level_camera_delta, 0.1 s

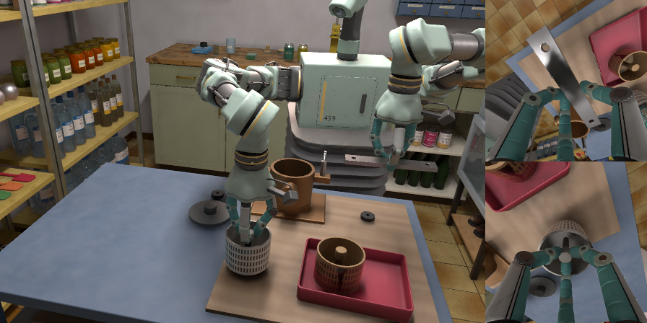R 24 467 636, 0 100 0, -94 0 -33, 15, tips 0 -16 146, 13 7 147, -13 8 147. L 322 359 758, 1 100 0, -19 0 -98, 14, tips 0 32 146, 5 -5 143, -4 -5 145. Base. Camera 1446, 1 44 90, 100 -3 0

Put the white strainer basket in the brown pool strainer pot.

R512443527500500500485t500513493i485490490m517490489 L500499500500500500512t500468484i469519469m533522465 B500500500
